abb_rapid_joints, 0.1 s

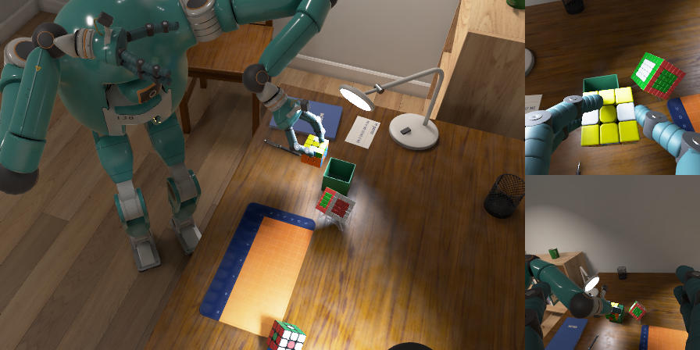R joints 96 39 -10 136 64 -76 136, 393 48 497, 43 90 -9, 89 -43 -12, 126, tips 0 -75 146, 12 74 147, -12 74 147. L joints 119 94 -100 138 -130 89 17, 486 375 163, 53 47 -70, 56 -82 -13, 40, tips 0 30 145, 12 -17 144, -12 -36 147. Torso joints 390. Camera 1262 -156 1136, -58 28 -76, 43 90 1
T_ROB_R: MoveAbsJ [95.6,38.6,-10.1,136.2,63.6,-75.8,135.7], vmax, fine, tool0;
T_ROB_R: g_MoveTo 126.1;
T_ROB_R: Set_thumb [0.0,-74.9,145.6];
T_ROB_R: Set_index [11.5,73.6,146.7];
T_ROB_R: Set_middle [-11.5,73.6,146.7];
T_ROB_L: MoveAbsJ [119.1,93.7,-100.4,137.8,-130.0,89.2,16.8], vmax, fine, tool0;
T_ROB_L: g_MoveTo 39.8;
T_ROB_L: Set_thumb [0.0,30.2,145.1];
T_ROB_L: Set_index [11.5,-17.3,143.6];
T_ROB_L: Set_middle [-11.5,-36.1,147.0];
Set_torso [390.0];

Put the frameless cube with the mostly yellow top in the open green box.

T_ROB_L: MoveAbsJ [117.3,95.3,-100.7,133.4,-131.4,85.3,12.7], vmax, fine, tool0;
T_ROB_L: g_MoveTo 25.0;
T_ROB_L: Set_thumb [0.0,15.4,141.4];
T_ROB_L: Set_index [11.5,-17.0,143.5];
T_ROB_L: Set_middle [-11.5,-15.4,142.6];
